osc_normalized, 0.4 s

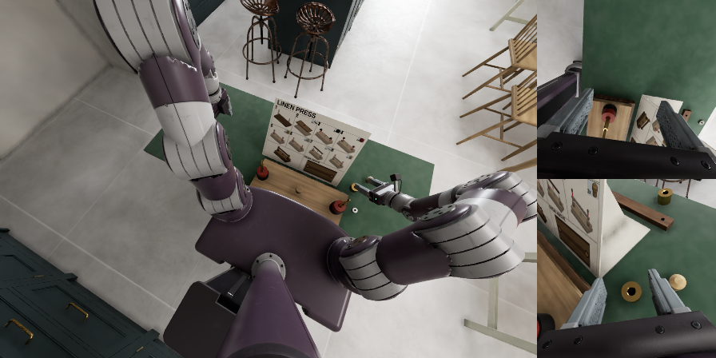R 428 -237 100, 46 58 -67, 78 -62 -1, 61. L 306 383 309, 0 0 -100, 100 1 0, 92. Base. Camera -8 25 858, 32 16 -93, 45 -89 0

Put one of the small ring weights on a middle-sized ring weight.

[-0.002, 0.001, -0.038, 0.002, -0.004, -0.011, -0.31, 0.000, 0.000, 0.000, 0.000, 0.000, 0.000, -0.96, 0.000, 0.000, 0.000]
